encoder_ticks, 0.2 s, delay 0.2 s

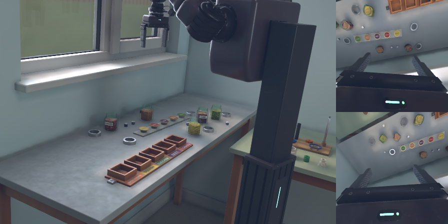R joints -36 146 39 81 -84 43 119, 530 -327 1282, 1 0 -100, 0 100 0, 110. L joints 127 14 -114 87 -78 36 160, 506 47 1218, 0 0 -100, 0 100 0, 110. Torso joints 854. Base. Camera -724 1136 1421, 68 -67 -29, -68 -73 9
1642,3705,2488,2971,1088,2538,3400,110,3489,2210,754,3043,1160,2452,3863,110,854,0,0,2048

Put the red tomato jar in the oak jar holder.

1630,3710,2480,2951,1092,2543,3386,110,3483,2192,748,3019,1161,2458,3857,110,854,-1,1,2049
